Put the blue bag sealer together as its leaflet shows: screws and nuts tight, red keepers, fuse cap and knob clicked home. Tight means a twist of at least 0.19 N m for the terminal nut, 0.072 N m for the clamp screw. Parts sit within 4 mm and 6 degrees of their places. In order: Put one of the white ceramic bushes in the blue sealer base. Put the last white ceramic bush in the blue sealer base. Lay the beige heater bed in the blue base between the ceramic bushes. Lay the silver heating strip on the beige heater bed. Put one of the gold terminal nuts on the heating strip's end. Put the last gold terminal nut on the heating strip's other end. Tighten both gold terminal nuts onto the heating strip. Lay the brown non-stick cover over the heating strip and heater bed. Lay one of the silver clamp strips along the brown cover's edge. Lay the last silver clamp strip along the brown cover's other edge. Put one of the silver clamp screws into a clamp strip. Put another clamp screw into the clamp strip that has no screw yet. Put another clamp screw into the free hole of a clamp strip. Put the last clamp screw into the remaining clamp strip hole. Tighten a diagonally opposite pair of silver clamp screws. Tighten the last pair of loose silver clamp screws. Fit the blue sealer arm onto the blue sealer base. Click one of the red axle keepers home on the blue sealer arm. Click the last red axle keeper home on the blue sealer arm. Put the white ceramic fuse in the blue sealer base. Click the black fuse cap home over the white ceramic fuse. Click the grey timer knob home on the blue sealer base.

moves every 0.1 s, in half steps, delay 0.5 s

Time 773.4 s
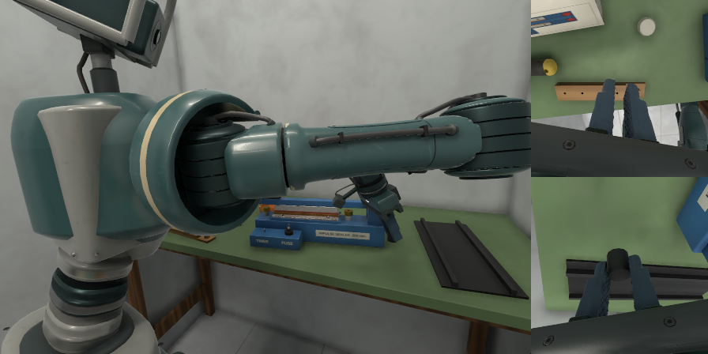C512 R571576405542591504489500599022e561508330 L453551479500600500568500427011e377496479

R384490562500472500500
R396494557502474501500
R421506543502480501500
R448516528502486501500
R474514513
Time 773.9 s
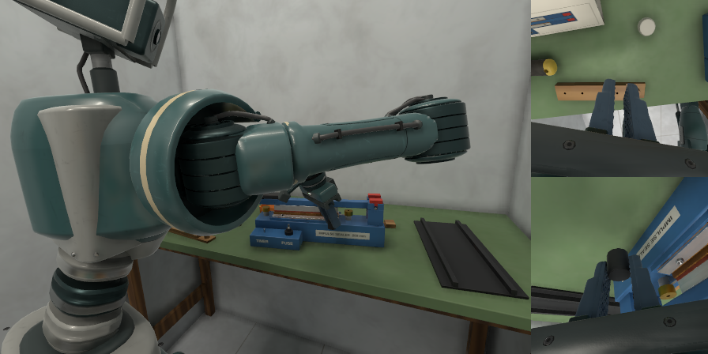C512 R538573422539591516462500593022e559507353 L453551479500600500568500427011e377496479

hold
hold
R500500500
hold
hold
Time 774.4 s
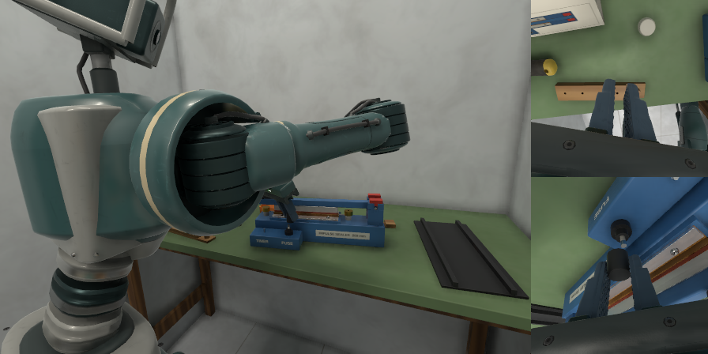C512 R513573435535591524444499583022e550507374 L453551479500600500568500427011e377496479

hold
hold
hold
R502500501
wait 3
R502502501501506498500
R504506502505512496500
R504512502
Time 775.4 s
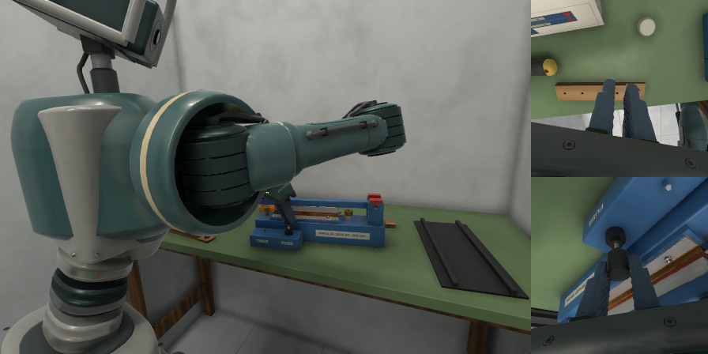C512 R512574436534591525443499582022e550508375 L453551479500600500568500427011e377496479

R503516499501502498500
R501518498
R500518500
R499514502
R500512500
hold
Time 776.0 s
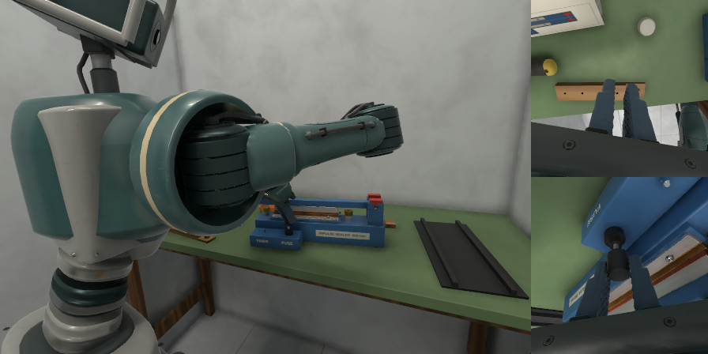C512 R513575436537589525448498585022e549508376 L453551479500600500568500427011e377496479

R500510500
hold
hold
R500506500
R500504500
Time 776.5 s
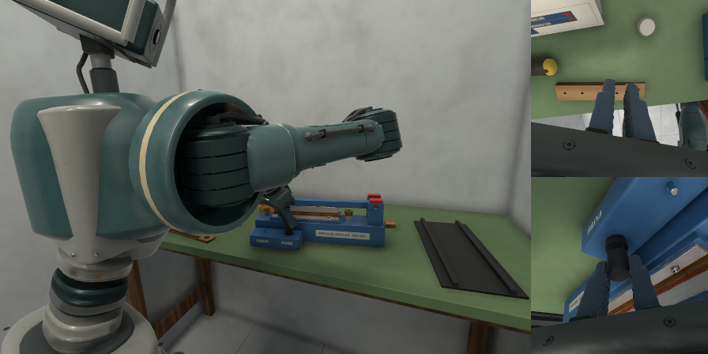C512 R513579436538589525448498585022e549510376 L453551479500600500568500427011e377496479

R500502500
hold
R499502502
hold
R500504504
hold
R499506502
R500510500
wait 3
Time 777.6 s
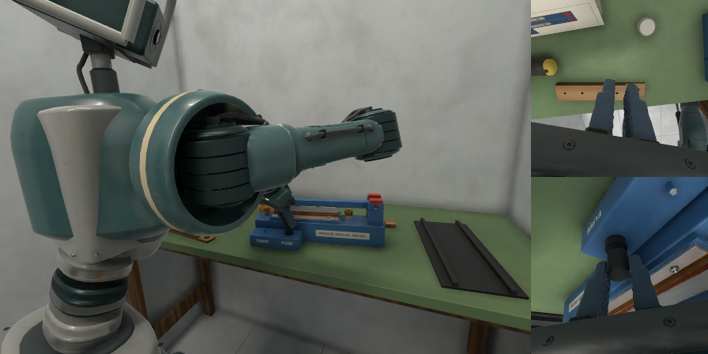C512 R513579436538589524448499585022e549510377 L453551479500600500568500427011e377496479

R501506503
R501512503
R502514501
R502518501
R501520503
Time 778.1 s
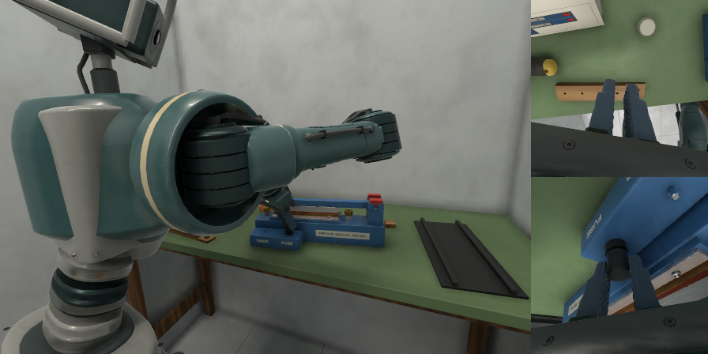C512 R513580436537590524448499585022e549511377 L453551479500600500568500427011e377496479

hold
R502514501
R502508501
R502500501
R501494503
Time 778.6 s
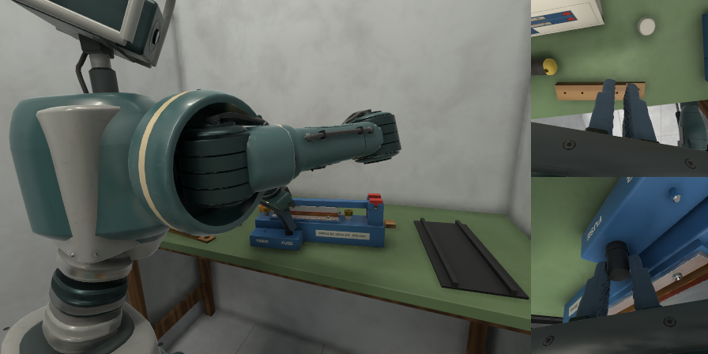C512 R513581436538589524448499585022e549511377 L452551479500600500568500427011e377496479

R501492503
hold
hold
R499492502501500498510 L513528501500492500533
R499490502 L531560501500484500500
